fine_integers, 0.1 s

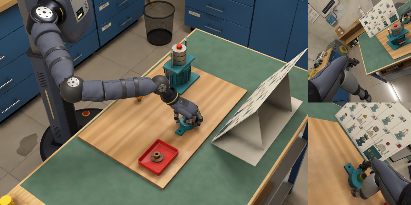R 662 -280 33, 0 0 -100, 99 11 0, 56, tips 15 10 124, 24 81 126, 6 81 125, -10 41 66, -22 39 59. L 392 328 331, 0 0 -100, -99 17 0, 96, tips 15 12 123, 21 -106 124, 4 -106 125, -13 -107 122, -28 -104 102. Base. Camera 908 -1399 1261, -23 68 -70, 96 29 -3
66249,-27970,3269,-20939,-23367,30,5601,1537,1033,12409,2378,8150,12557,630,8119,12549,-994,4067,6585,-2172,3942,5930,39164,32806,33116,20223,-24023,-56,9600,1507,1200,12309,2108,-10566,12423,400,-10619,12530,-1253,-10691,12154,-2812,-10437,10222,0,0,0

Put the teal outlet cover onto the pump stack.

66277,-27966,3224,-20936,-23370,35,5483,1533,1051,12456,2376,7805,12556,631,8074,12500,-995,4069,6555,-2149,3910,5845,39211,32816,33092,20221,-24020,-61,9600,1507,1199,12309,2108,-10564,12424,400,-10618,12530,-1253,-10691,12154,-2812,-10437,10222,-1,0,-2
